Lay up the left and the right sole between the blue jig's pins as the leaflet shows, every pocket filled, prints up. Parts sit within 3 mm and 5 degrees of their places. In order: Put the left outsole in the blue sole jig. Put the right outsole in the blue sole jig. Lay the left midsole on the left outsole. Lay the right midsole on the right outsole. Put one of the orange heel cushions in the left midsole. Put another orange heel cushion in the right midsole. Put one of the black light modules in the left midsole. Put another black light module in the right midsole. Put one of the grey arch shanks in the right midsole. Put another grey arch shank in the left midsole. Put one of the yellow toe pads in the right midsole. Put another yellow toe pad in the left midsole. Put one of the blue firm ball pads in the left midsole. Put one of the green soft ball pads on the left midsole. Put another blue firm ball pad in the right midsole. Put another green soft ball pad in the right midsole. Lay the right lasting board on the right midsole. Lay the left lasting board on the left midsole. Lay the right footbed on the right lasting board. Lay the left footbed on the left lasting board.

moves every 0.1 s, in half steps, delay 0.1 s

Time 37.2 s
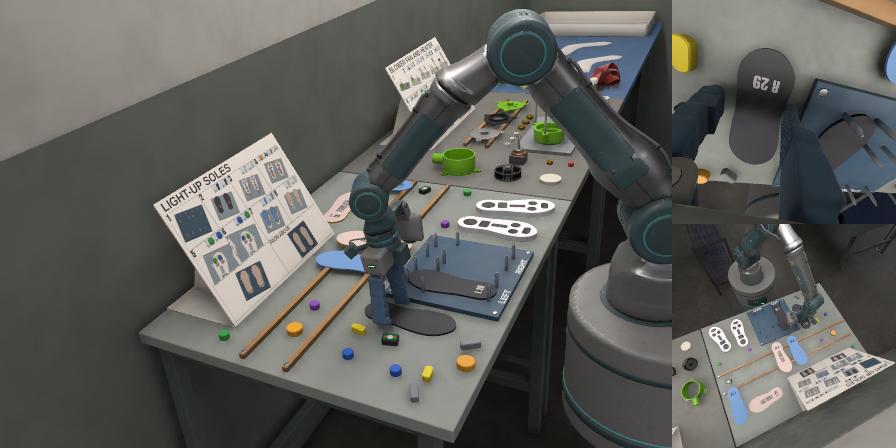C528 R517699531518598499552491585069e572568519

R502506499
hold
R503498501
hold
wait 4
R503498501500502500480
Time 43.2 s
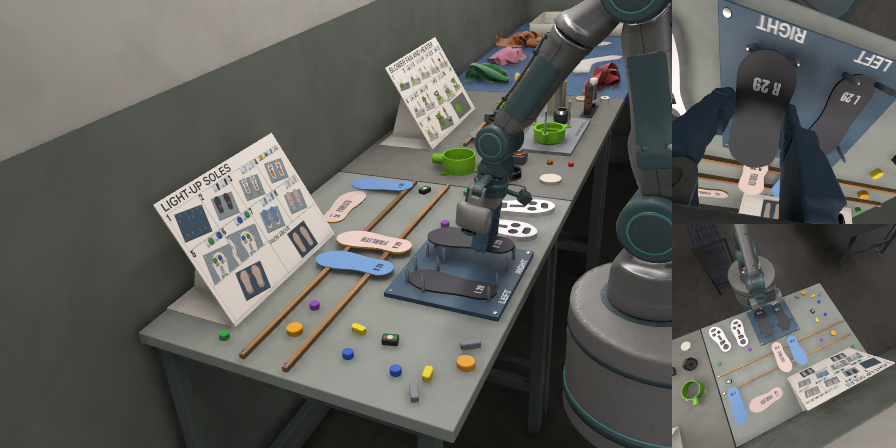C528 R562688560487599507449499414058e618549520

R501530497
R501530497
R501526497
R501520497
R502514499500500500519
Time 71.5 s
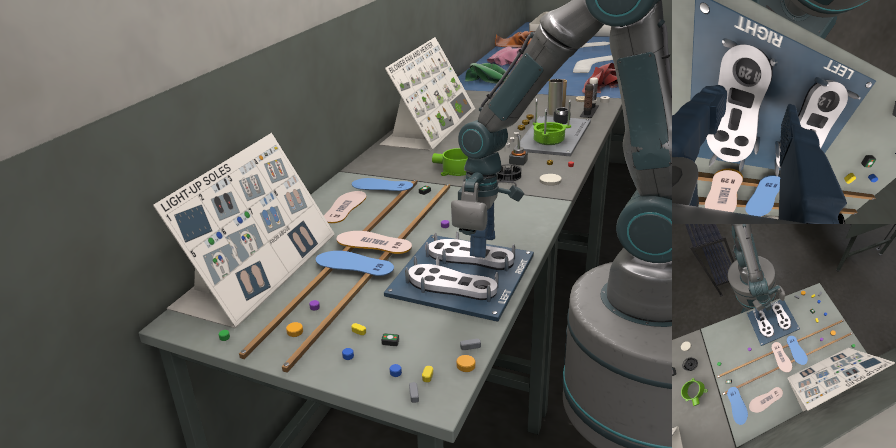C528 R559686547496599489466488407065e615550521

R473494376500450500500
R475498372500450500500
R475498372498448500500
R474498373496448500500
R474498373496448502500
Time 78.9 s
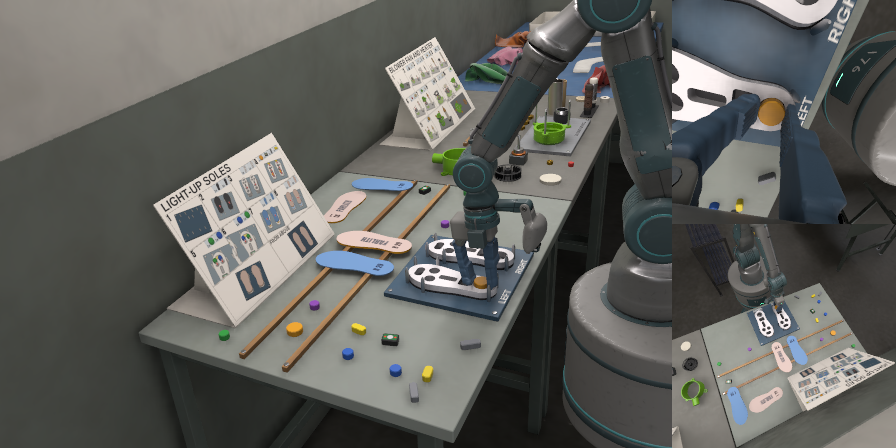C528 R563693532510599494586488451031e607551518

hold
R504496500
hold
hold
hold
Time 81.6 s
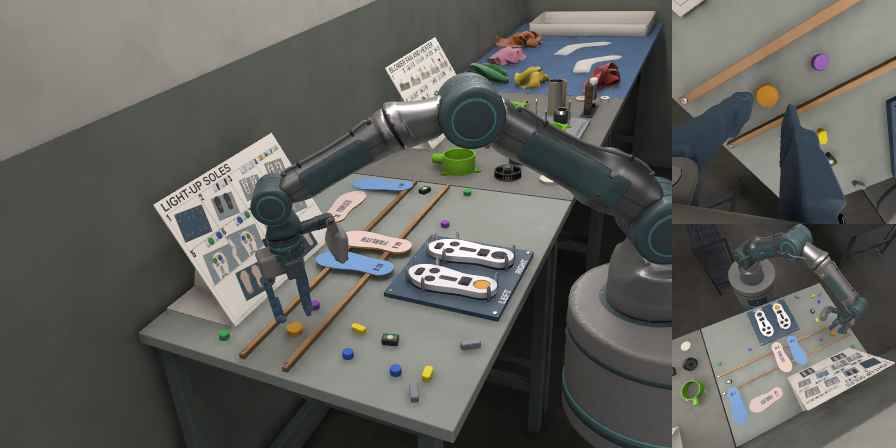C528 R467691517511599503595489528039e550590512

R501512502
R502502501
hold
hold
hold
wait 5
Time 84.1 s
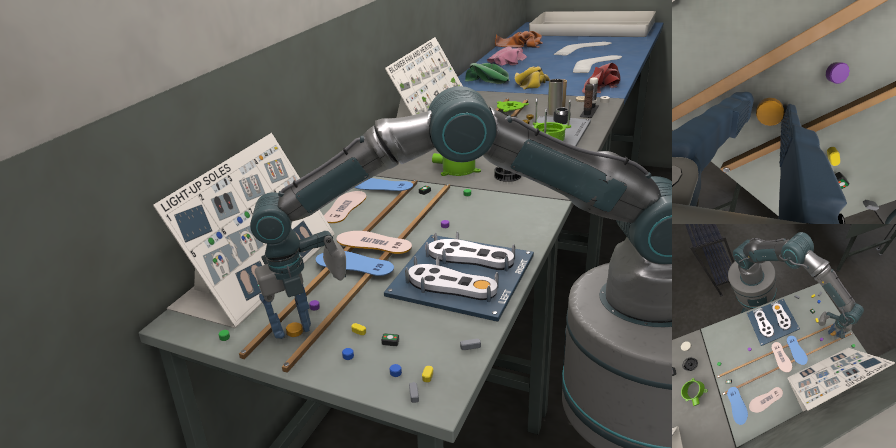C528 R466700518510599503595490529039e546596513

hold
hold
R504498501
hold
hold
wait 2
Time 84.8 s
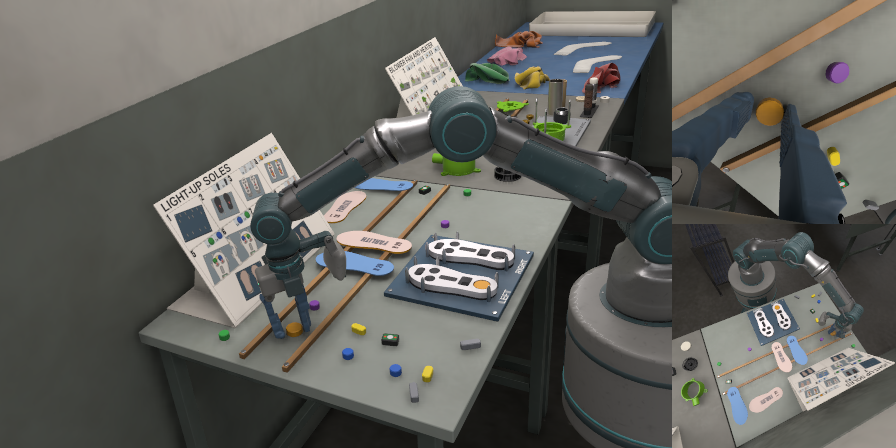C528 R466700518510599502595489529033e546596513

hold
hold
R502470501
R506444502
R519430506499504502500
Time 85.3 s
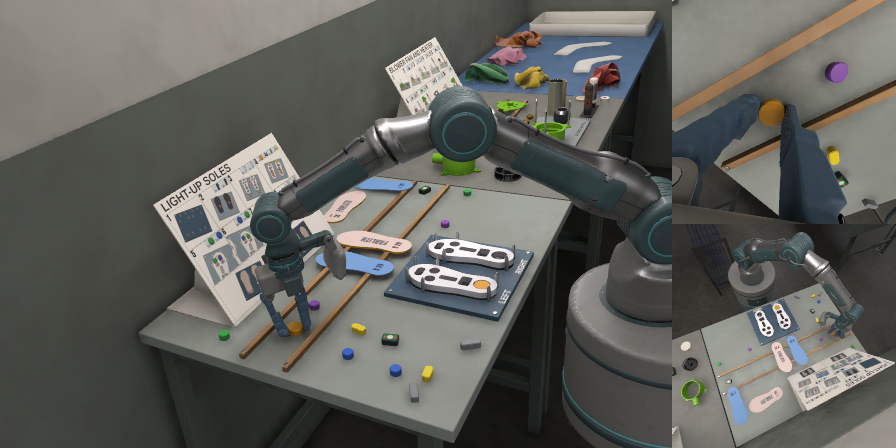C528 R466699518510599503595489529031e547596513

R538434512499508502500
R572446525500514500500
R600464535501520498500
R614480541500524498500
R618492541500524500500
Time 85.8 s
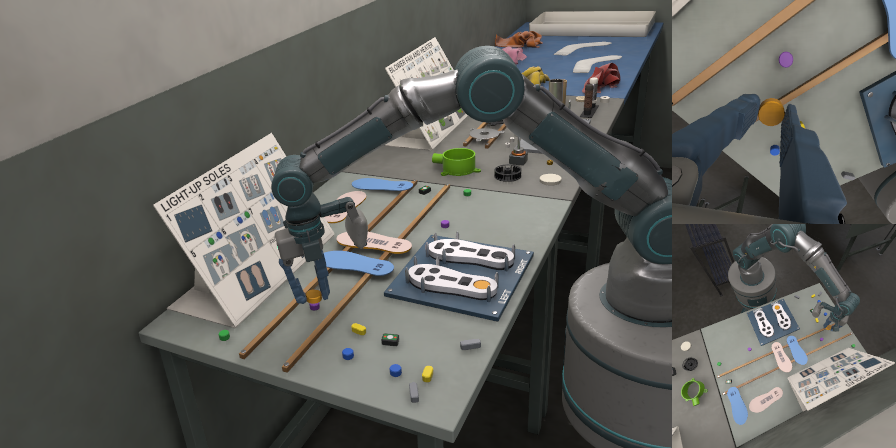C528 R480684524510600502598490519031e560579515

R619496541500524500500
R619496542500522498500
R618498544500522498500
R618500543500524498500
R619498544500524498500
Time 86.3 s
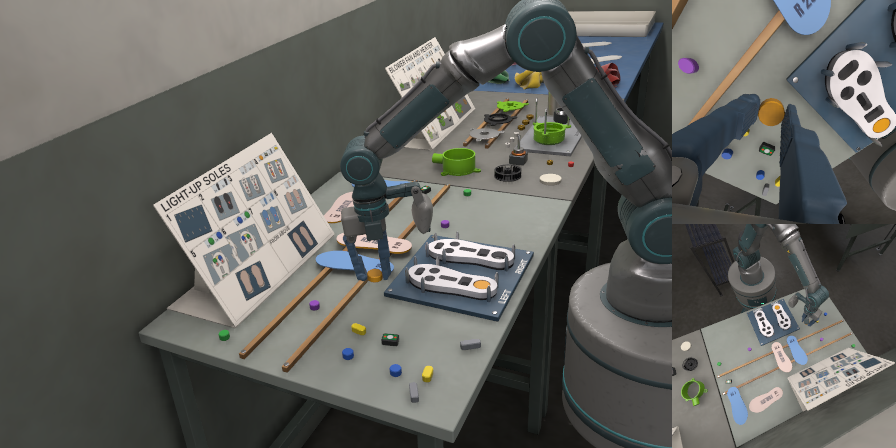C528 R511683535509600499600491497031e581562520

R618498543502524498500
R618498544502524498500
R619498544502524498500
R618498543500524498500
R617498543499522498500
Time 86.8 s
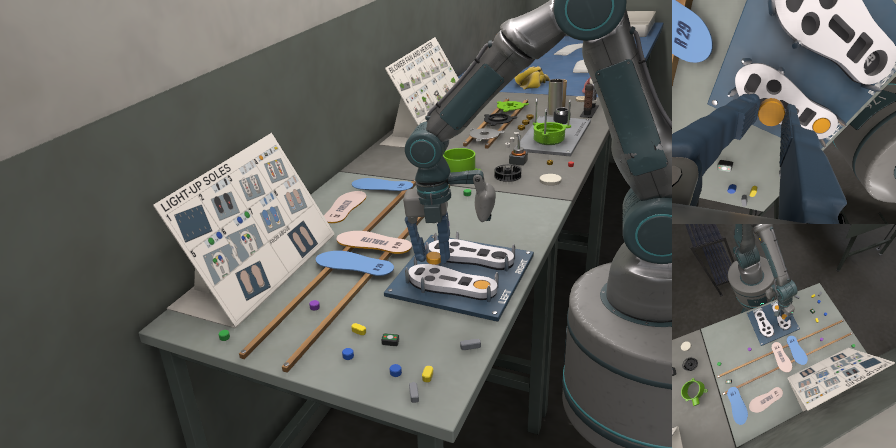C528 R543683546509600497596491474031e602553522

R615500543501522497500
R609504541501522497500
R592510533501518497500
R572514526503514496500
R542518517503508496500
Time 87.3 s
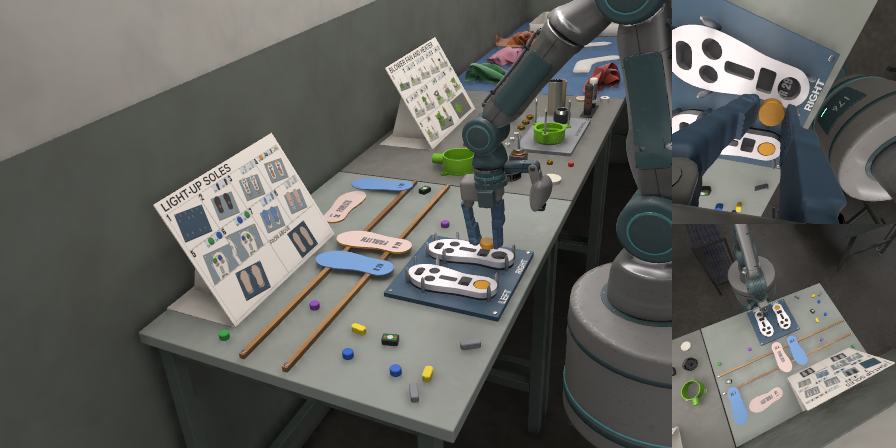C528 R574685558508600495588491454031e618549521

R517518507
R504512503
hold
R502498499
hold
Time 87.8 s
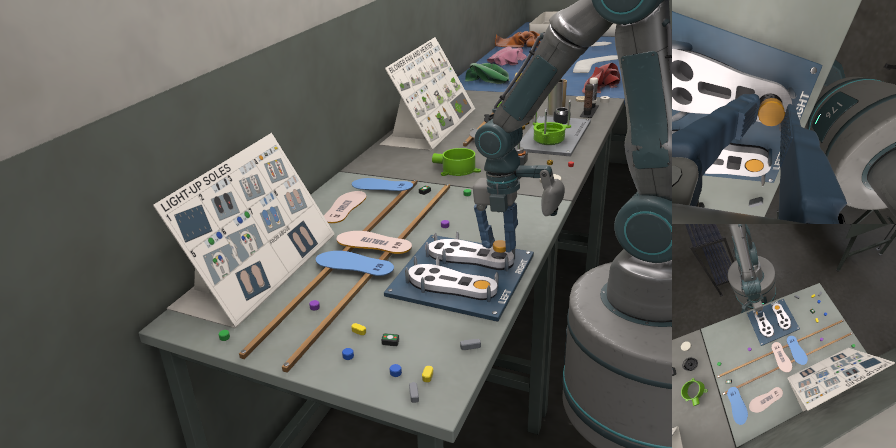C528 R578688559509600495587490452031e617550523

hold
hold
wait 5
R499500498
hold
hold
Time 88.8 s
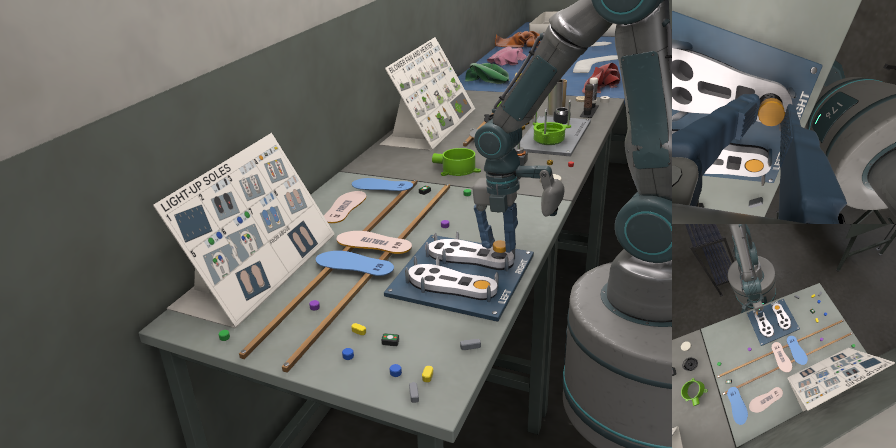C528 R578689559509599495587490452031e617550523

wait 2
R499500498497500499500
R497504499496502497500
R498506501
R500506500
R502506499
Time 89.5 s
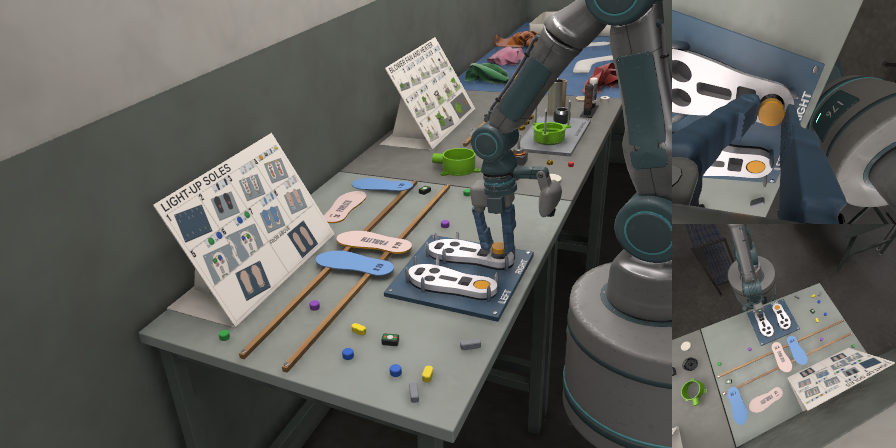C528 R577690559510599494586488451031e615550525

R502508499
R502508499
R501506497
R501506497
R502506499
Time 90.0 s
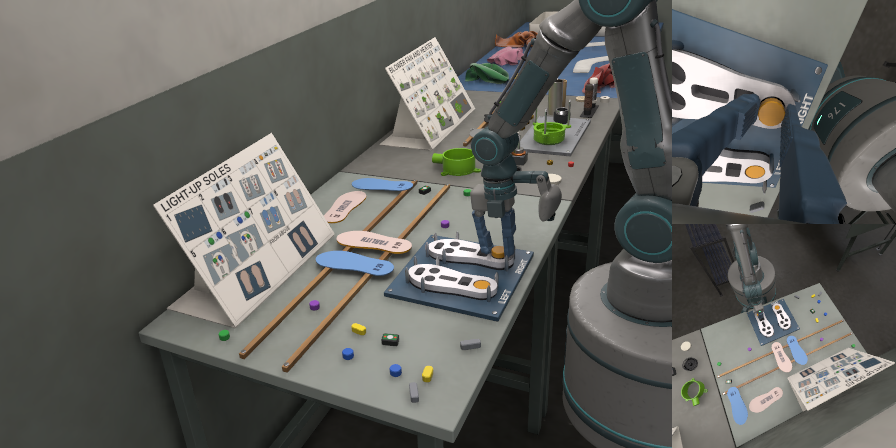C528 R577692559510599494586488451031e613551527

R502504499
hold
hold
R503498498500500500507
R503496498
R503496498
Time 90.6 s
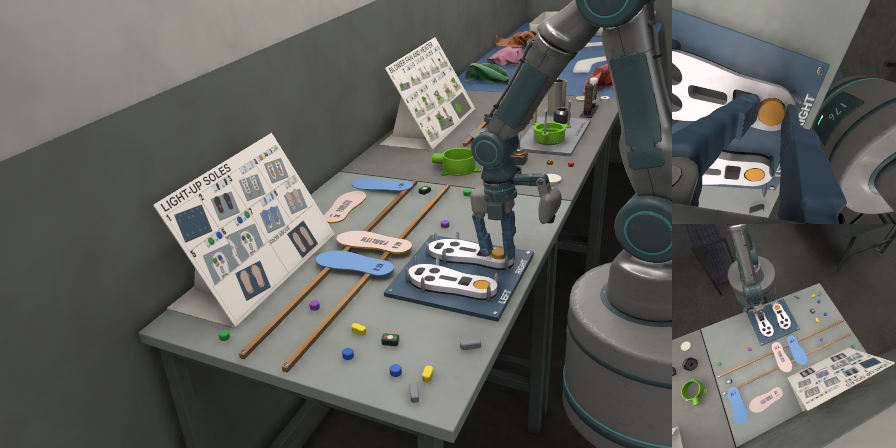C528 R577693559510599494586488451031e612551527

hold
hold
hold
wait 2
R502472499
R497446495500498500500
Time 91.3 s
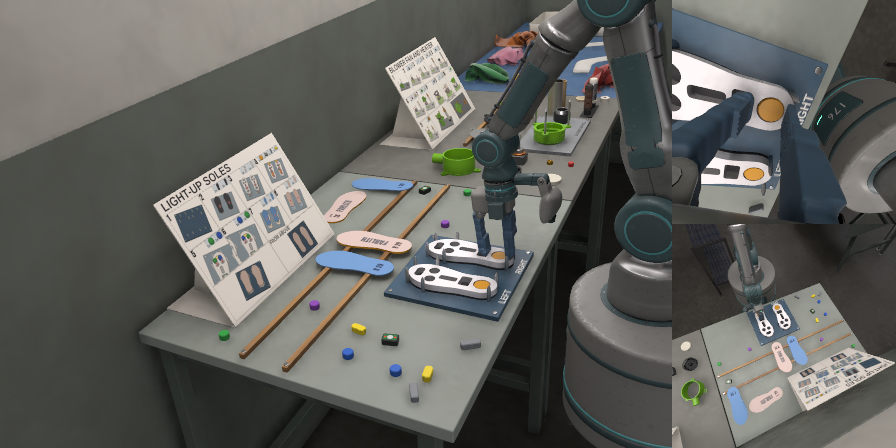C528 R578693559510599493586488451038e612551527

R477446476501496502500
R451462454500494500500
R426480431499492498500
R409490414498490501500
R402494408498490501500
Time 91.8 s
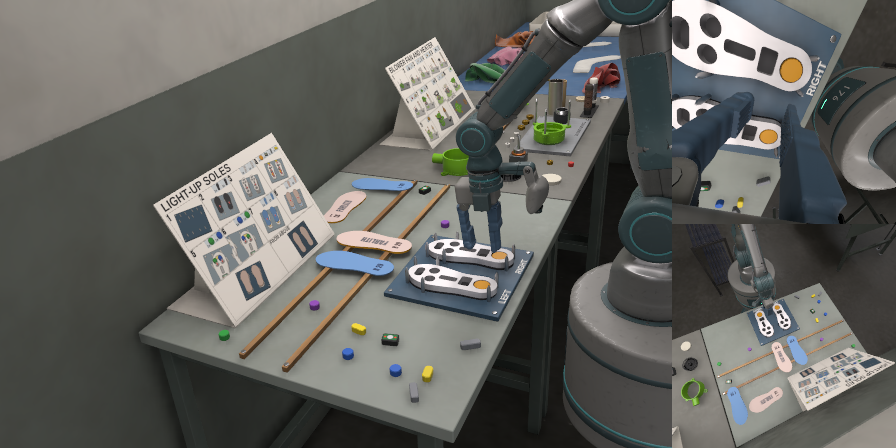C528 R565682548511599495589488456038e616549519

R402496407498490501500
R403498408498490501500
R403500407497490503500
R404500408497488503500
R402500409497488503500
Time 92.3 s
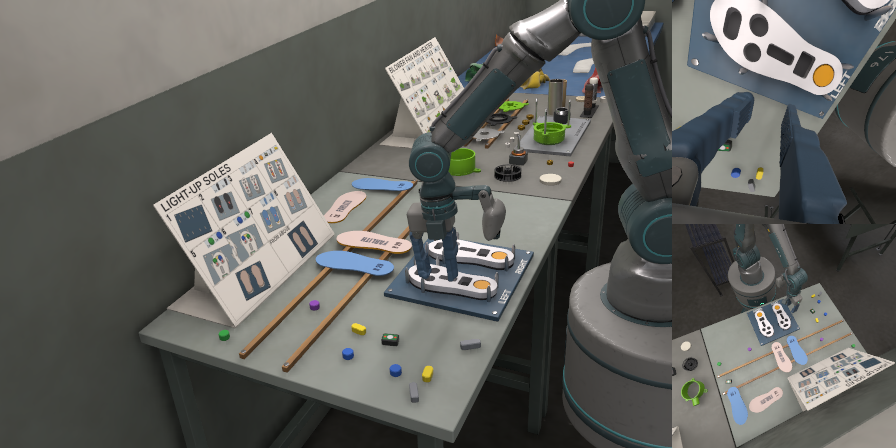C528 R539682523512599497593488465038e602552515

R404508411496490501500
R411520416498490501500
R431538434499492503500
R453550455
R477546477497498503500
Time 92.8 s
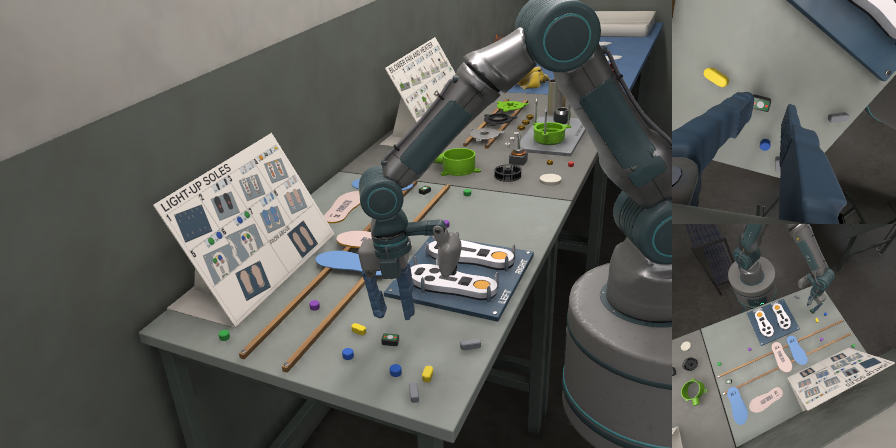C528 R516688503512599498596488473038e582561507

R491532490
R499516498
hold
hold
hold
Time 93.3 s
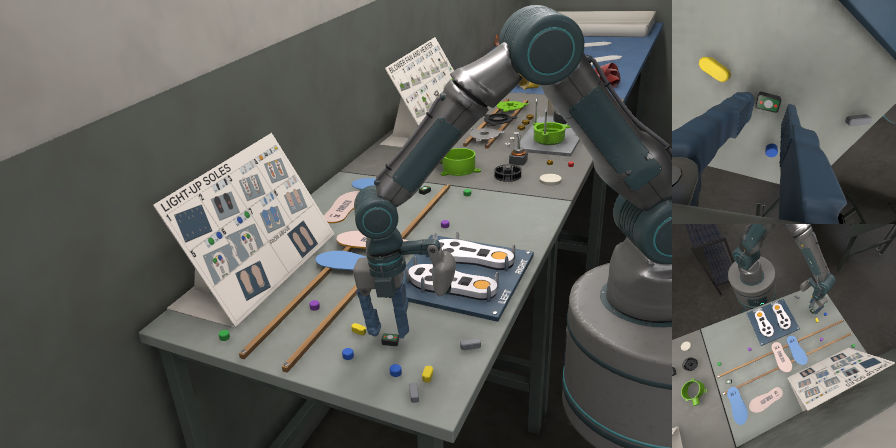C528 R514694500511599496596488474038e576565506

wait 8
R502496501
hold
hold
hold
R501504502
R499512504
R497516505501502498500
R501518502
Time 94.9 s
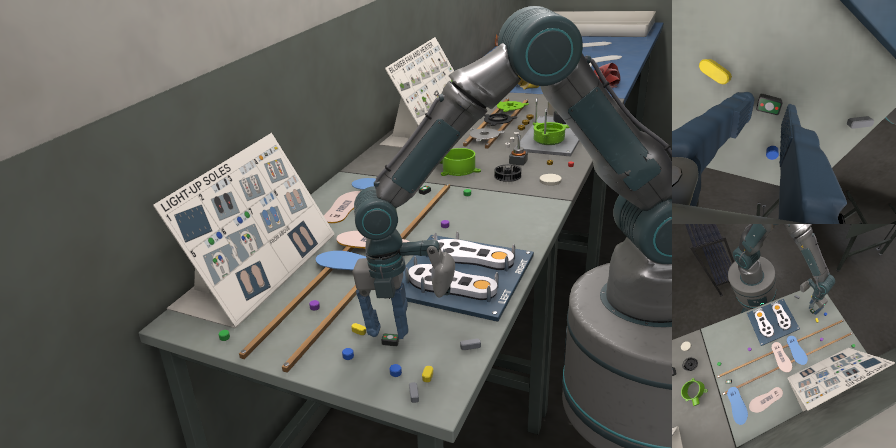C528 R513696501511599496596488474038e575566506

R502516501500500500500
R502510501
R502504499
hold
R502498499
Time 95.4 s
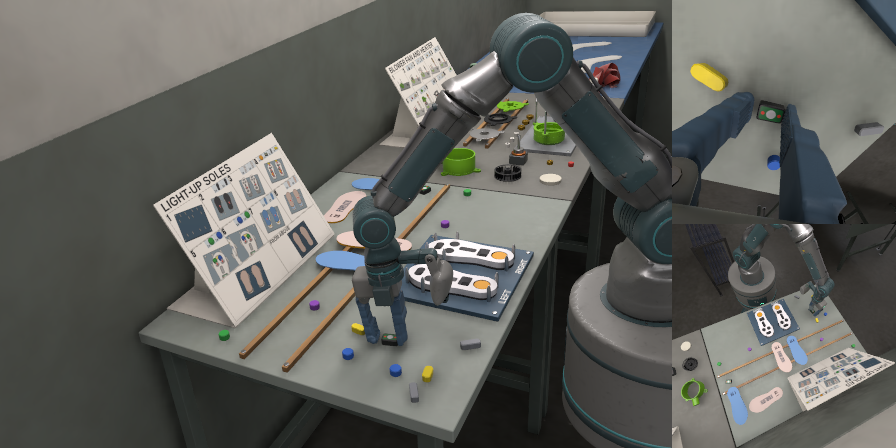C528 R513700502512599497596487473038e572568506

R502498501500500500490
hold
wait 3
R502498499500500500497
hold
hold
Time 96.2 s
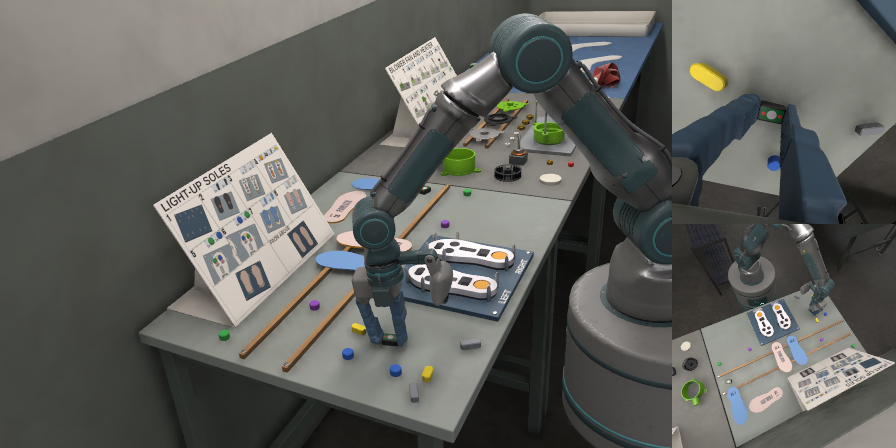C528 R513700501513599497595487473031e572568506

R502470499
R507446502501498502500
R522440519501482502500
R540450539500464500500
R563464562500444498500
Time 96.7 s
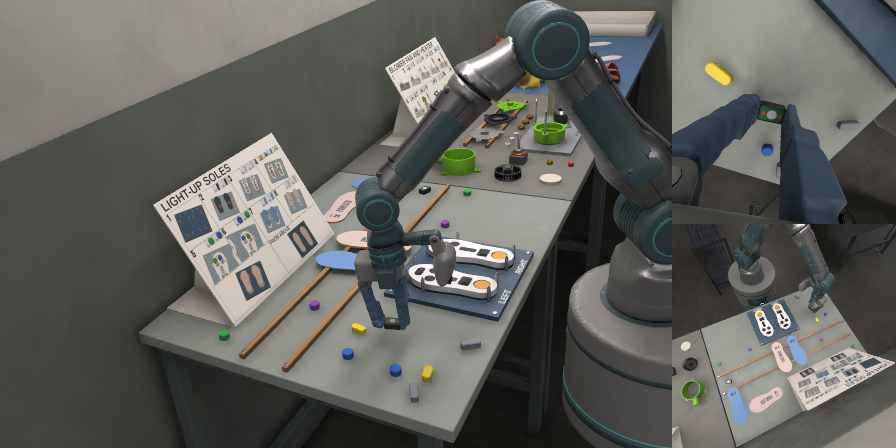C528 R517689506512599498598488487031e581562508

R579478580502426500500
R589490589502418500500
R590496590502416500500
R588500588504416499500
R585502585504420500500
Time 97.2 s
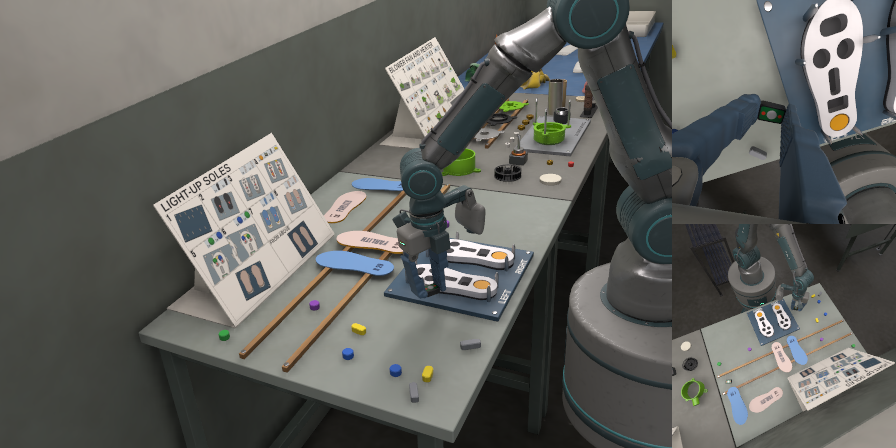C528 R537687526510599505585489551031e595555513

R572506571503434500500
R558508558504448499500
R537512539504466499500
R521512520502480499500
R510508508
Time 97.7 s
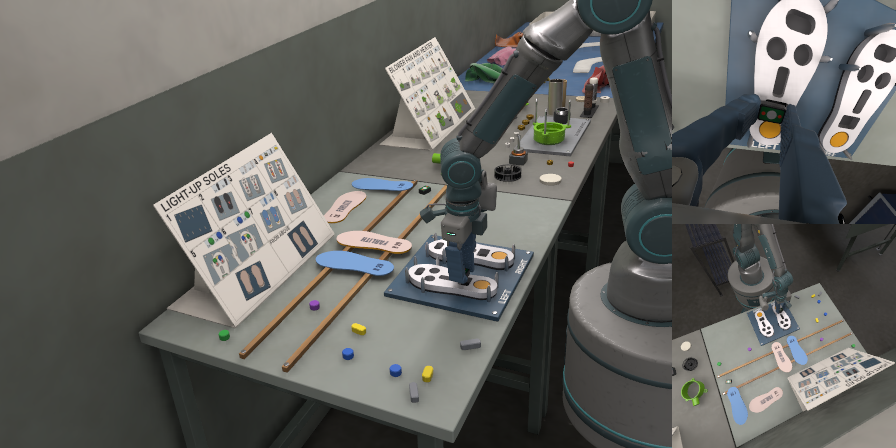C528 R552689542505599510551488586031e606551517

hold
hold
hold
hold
hold
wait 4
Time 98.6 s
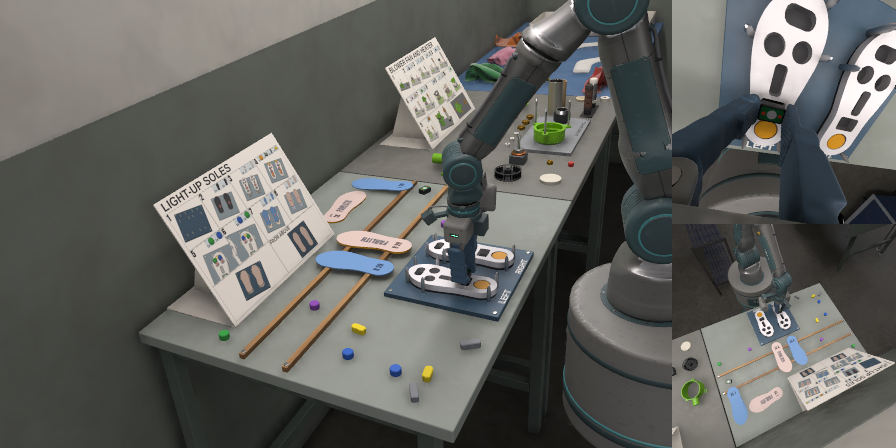C528 R553690542506599511549488586031e606551517

R504502500498500501500
R504506500497502499500
R503508501
R501508502
R503508501
R503506501
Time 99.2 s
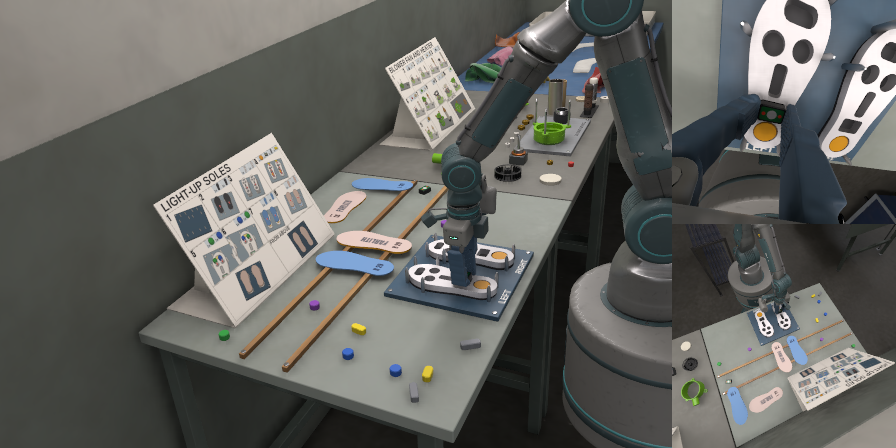C528 R553692542506599509549489586031e603552519

hold
hold
hold
R503496501498500501506
R504496502
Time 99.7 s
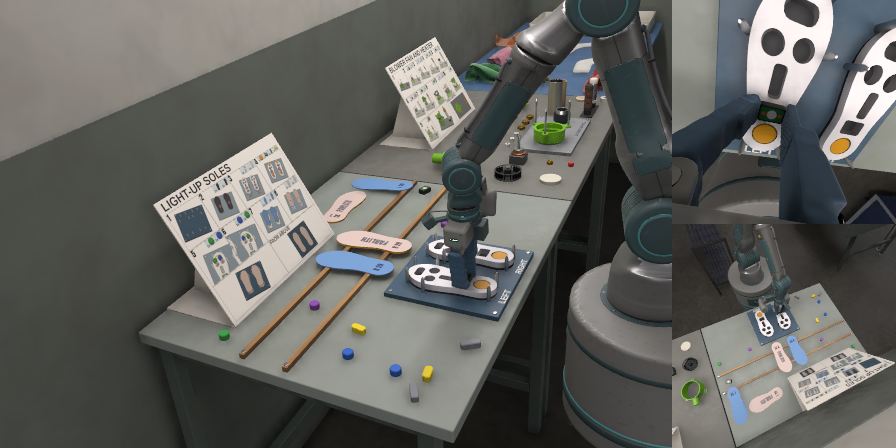C528 R553693543506599509549489586031e603552519

R504496502
hold
hold
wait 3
R502484499
R502472503500502500500
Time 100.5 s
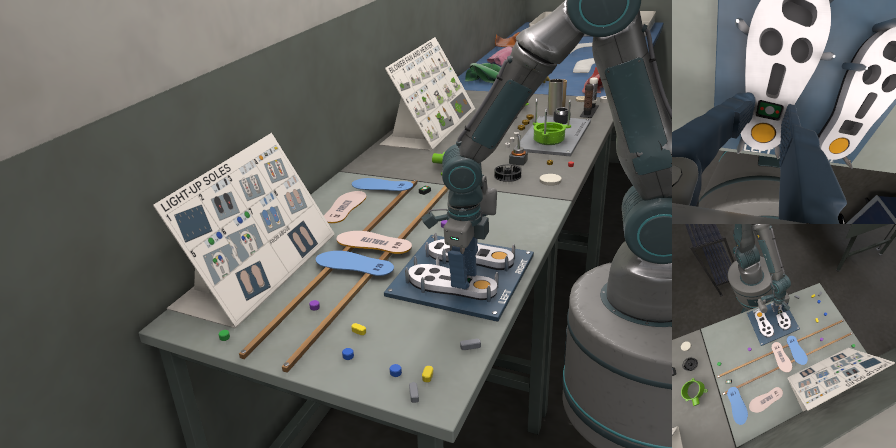C528 R553693543506599509549489586037e603552519

R500468528501522502500
R497470555500546500500
R493478584500568500500
R492488603500582500503
R493494609501588499500
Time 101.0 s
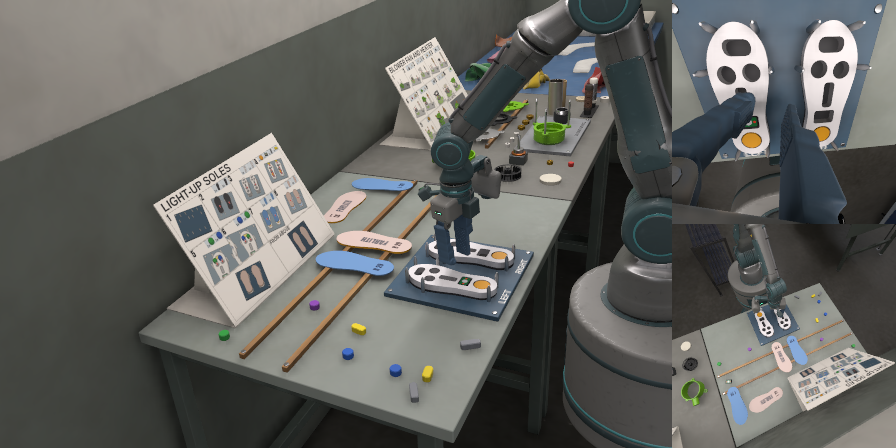C528 R552686557508599506579490560037e606552522

R494496610501590498500
R492496610502590501500
R491498611502590500500
R492498610502588500500
R491498610502588500500
